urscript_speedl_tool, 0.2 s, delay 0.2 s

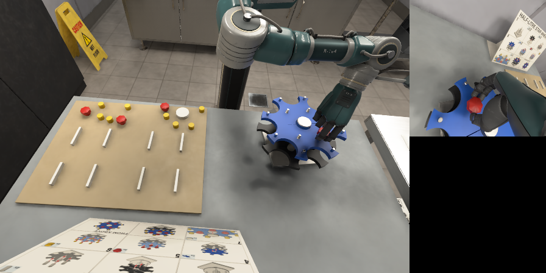R 369 456 358, 5 100 7, -57 8 -82, 28, tips 9 23 124, 25 65 125, 5 66 126, -10 42 56, -22 42 51. Base. Camera 611, 3 81 59, 100 -4 0

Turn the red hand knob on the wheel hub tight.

speedl(in_tool([-0.008, -0.005, -0.083, 0.00, 0.00, -0.05]), a=5)
rq_move(159)
set_thumb([0.007, -0.022, 0.003])
set_index([-0.002, 0.029, 0.001])
set_middle([0.002, 0.028, 0.003])
set_ring([0.004, -0.004, 0.011])
set_little([0.000, -0.004, 0.008])
set_base([0.000, 0.000, 0.00])
